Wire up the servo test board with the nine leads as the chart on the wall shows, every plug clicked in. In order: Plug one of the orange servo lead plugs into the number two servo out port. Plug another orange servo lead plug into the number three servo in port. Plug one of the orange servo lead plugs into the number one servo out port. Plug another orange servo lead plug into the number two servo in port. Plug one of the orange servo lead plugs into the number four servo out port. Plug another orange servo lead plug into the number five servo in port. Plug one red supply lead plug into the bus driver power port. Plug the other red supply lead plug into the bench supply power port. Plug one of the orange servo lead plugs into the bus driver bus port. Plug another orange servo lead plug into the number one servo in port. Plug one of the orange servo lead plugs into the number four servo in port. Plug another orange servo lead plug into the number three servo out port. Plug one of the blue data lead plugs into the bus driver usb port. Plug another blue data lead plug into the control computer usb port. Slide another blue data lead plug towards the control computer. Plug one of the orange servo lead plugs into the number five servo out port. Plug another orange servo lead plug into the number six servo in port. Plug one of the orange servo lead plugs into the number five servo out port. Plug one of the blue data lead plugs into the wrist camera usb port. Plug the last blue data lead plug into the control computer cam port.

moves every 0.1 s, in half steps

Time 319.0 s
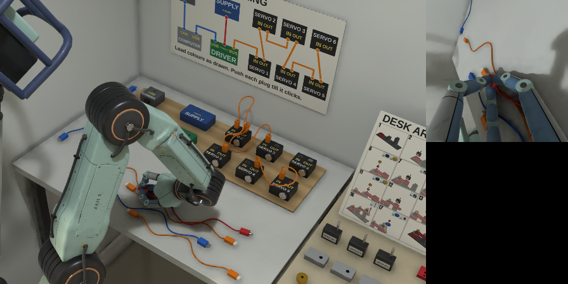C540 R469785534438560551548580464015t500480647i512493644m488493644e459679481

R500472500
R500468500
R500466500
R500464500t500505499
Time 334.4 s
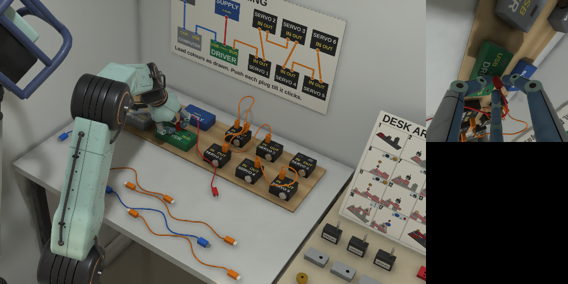C540 R485771593533587538554450568023t500481647i517509647m483508647e450681492

R484468481496496502500m501501500
R491454480491494506500
R497448477485488512500
R504450474478482517500
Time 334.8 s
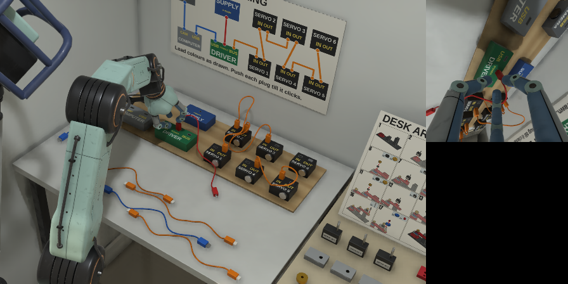C540 R483762588527590534552457573022t500481647i517509647m483509646e449679486

R508456472475478518500
R515462467472478518500
R521470461472478518500
R527480460472478516500
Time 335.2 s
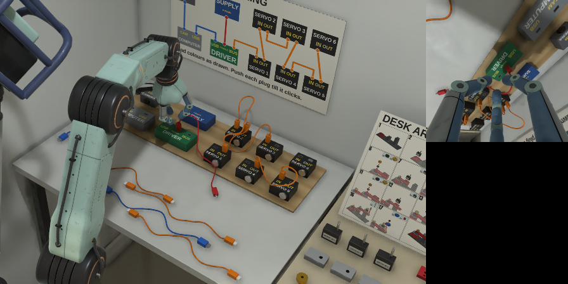C540 R485754580510598520544478587022t500481647i517509647m484509646e451679487

R532490459471478513500
R535498458471480513500
R537504459469480512500
R537510462469480512500
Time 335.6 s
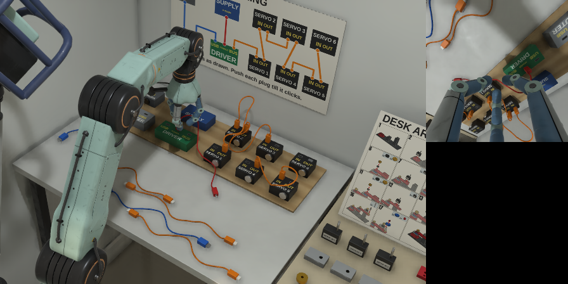C540 R492753570499600500530501595022t500481647i517509647m484509646e455683493

R536516464469478509500
R536520464468478506500
R535524465469480505500
R534526467469480505500
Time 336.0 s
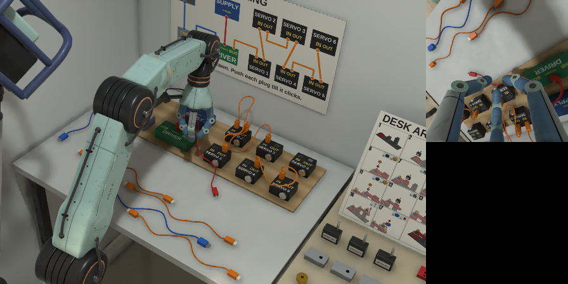C540 R499757562494597477514524596022t500481647i517509647m484509646e461689501

R533530469467480504500
R532532470468478502500
R529534471469478500500
R528536470468480499500
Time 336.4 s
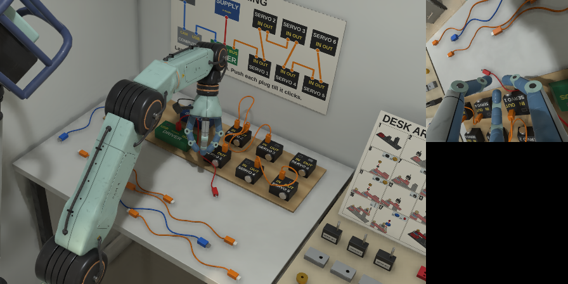C540 R506763554498589454498546589022t500481647i517509647m484509646e465696509

R526540473469480497500
R525542475469478497500
R519544476468478495500
R517548480471480494500
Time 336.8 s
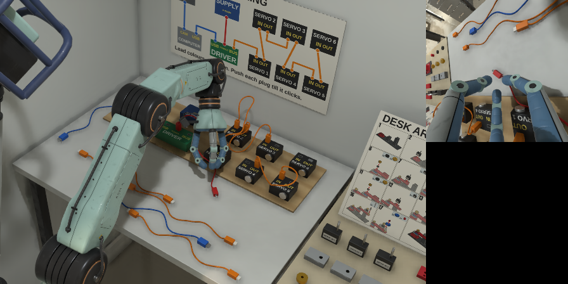C540 R512772548508576435487565575022t500481647i517509647m484509646e467702515

R512544484482486496500
R507534488492494498500
R501518494497498498500
hold
